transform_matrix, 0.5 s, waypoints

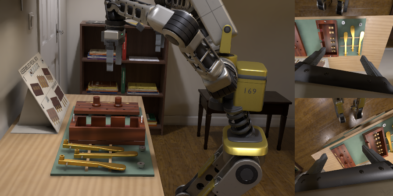R 312 -138 353, 0 0 -100, 0 100 0, 110. L 420 240 340, 0 0 -100, 0 100 0, 110. Base. Camera 102 1528 614, 14 -95 -28, -99 -16 5
right matrix: -1.000 0.002 0.000 0.312 0.002 1.000 0.004 -0.138 0.000 0.004 -1.000 0.353; gripper: 0.110
left matrix: -1.000 0.000 -0.001 0.420 0.000 1.000 0.001 0.240 0.001 0.001 -1.000 0.340; gripper: 0.110
base: 0.000 0.000 0.000

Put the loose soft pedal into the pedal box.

right matrix: -1.000 0.002 0.000 0.312 0.002 1.000 0.003 -0.137 0.000 0.003 -1.000 0.353
left matrix: -1.000 0.000 0.001 0.419 0.000 1.000 0.000 0.241 -0.001 0.000 -1.000 0.340
base: 0.000 0.000 -0.049
